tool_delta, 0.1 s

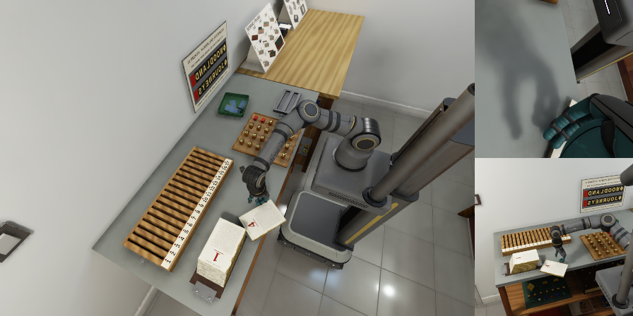R 38 852 401, -44 89 -11, 87 46 19, 22, tips 13 22 104, 18 57 105, 3 57 106. Base. Camera 887, -3 81 59, 100 4 0

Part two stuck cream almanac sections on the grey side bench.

R502492513495503504499t499500500i500499500m500499500 B500500500
